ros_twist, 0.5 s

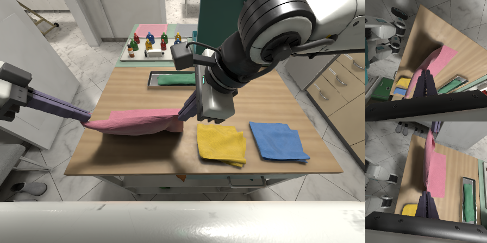R 370 -3 1012, 21 38 -90, 97 0 23, 2. L 368 272 1013, 21 -45 -87, 81 58 -10, 3. Base. Head 0 55. Camera 142 0 1310, 57 0 -82, 0 -100 0

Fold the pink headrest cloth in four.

right_twist: {linear: {x: -0.095, y: -0.013, z: -0.046}, angular: {x: 0.00, y: 0.12, z: 0.00}}
right_gripper: {position: 0.005}
left_twist: {linear: {x: -0.095, y: -0.010, z: -0.046}, angular: {x: 0.05, y: 0.08, z: -0.11}}
left_gripper: {position: 0.006}
cmd_vel: {linear: {x: 0.000, y: 0.000}, angular: {z: 0.000}}
head: {pan: 0.00, tilt: 0.00}
